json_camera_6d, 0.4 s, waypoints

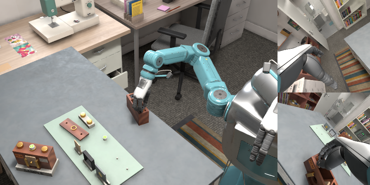R 15 65 1367, 0 76 65, -60 52 -61, 18, tips 15 28 124, 24 60 125, 6 62 125. L 317 128 773, 1 75 66, 60 -53 60, 96, tips 15 12 123, 21 -106 124, 4 -106 125. Base. Camera 1048, -1 -75 -66
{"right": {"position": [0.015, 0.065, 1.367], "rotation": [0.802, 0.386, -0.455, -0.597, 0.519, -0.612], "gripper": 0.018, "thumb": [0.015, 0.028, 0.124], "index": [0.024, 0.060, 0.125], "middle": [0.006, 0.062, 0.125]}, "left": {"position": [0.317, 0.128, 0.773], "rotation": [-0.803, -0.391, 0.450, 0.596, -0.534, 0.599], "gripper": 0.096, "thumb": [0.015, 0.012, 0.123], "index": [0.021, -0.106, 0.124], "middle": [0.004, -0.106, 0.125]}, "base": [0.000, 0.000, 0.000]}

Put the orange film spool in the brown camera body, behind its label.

{"right": {"position": [0.015, 0.066, 1.368], "rotation": [0.802, 0.386, -0.455, -0.597, 0.519, -0.612], "gripper": 0.024, "thumb": [0.015, 0.025, 0.124], "index": [0.024, 0.064, 0.125], "middle": [0.006, 0.065, 0.126]}, "left": {"position": [0.317, 0.128, 0.773], "rotation": [-0.803, -0.391, 0.450, 0.596, -0.535, 0.599], "gripper": 0.096, "thumb": [0.015, 0.012, 0.123], "index": [0.021, -0.106, 0.124], "middle": [0.004, -0.106, 0.125]}, "base": [0.000, 0.000, 0.000]}
